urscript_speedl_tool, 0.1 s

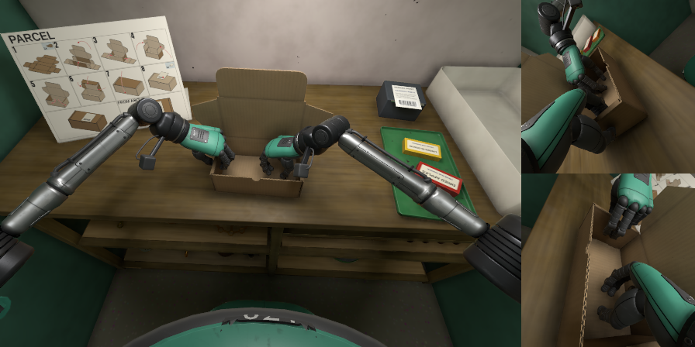R 41 523 380, 0 100 1, -88 -1 48, 24, tips 14 27 124, 24 66 125, 7 66 125, -10 40 66, -21 39 59. L -117 495 386, 9 98 17, -99 8 7, 6, tips 14 -37 122, 22 -58 123, 6 -58 122, -10 -44 55, -22 -42 51. Base. Head 3 50. Camera 541, 0 81 58, 100 0 0

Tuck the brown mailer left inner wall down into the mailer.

speedl(in_tool([0.000, 0.000, 0.000, 0.00, 0.00, 0.00]), a=5) # right
rq_move(196) # right
set_thumb([0.000, 0.000, 0.000]) # right
set_index([0.000, 0.000, 0.000]) # right
set_middle([0.000, 0.000, 0.000]) # right
set_ring([0.000, 0.000, 0.000]) # right
set_little([0.000, 0.000, 0.000]) # right
speedl(in_tool([0.002, 0.007, 0.014, -0.03, -0.02, 0.01]), a=5) # left
rq_move(254) # left
set_thumb([0.000, 0.020, 0.010]) # left
set_index([0.000, -0.011, 0.001]) # left
set_middle([-0.004, -0.010, 0.005]) # left
set_ring([0.000, 0.000, 0.000]) # left
set_little([0.000, 0.000, 0.000]) # left
set_base([0.000, 0.000, 0.00])
set_head([0.00, 0.00])
